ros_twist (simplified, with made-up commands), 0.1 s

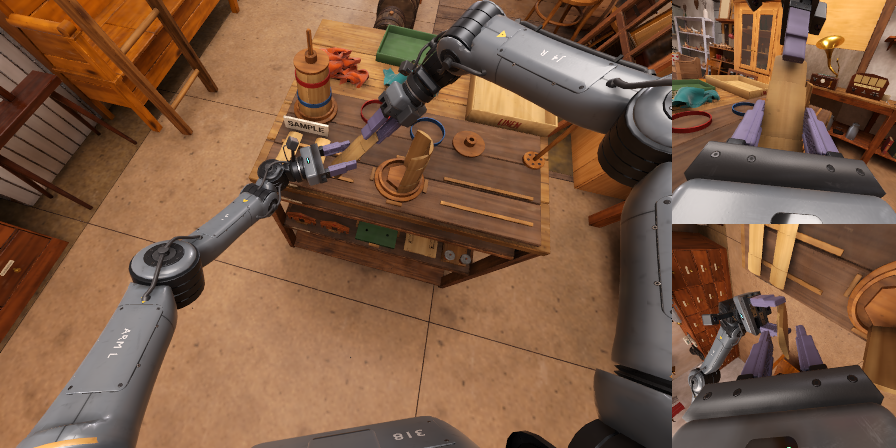R 634 -157 1081, -8 60 -80, 8 -80 -60, 34. L 627 -99 1017, 11 -99 10, -99 -11 0, 53. Base. Camera 215 -8 1592, 36 -5 -93, -14 -99 0

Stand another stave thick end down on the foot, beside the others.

right_twist: {linear: {x: 0.000, y: 0.000, z: 0.000}, angular: {x: 0.00, y: 0.00, z: 0.00}}
right_gripper: {position: 0.000}
left_twist: {linear: {x: 0.000, y: 0.000, z: 0.000}, angular: {x: 0.00, y: 0.00, z: 0.00}}
left_gripper: {position: 0.042}
cmd_vel: {linear: {x: 0.000, y: 0.000}, angular: {z: 0.00}}
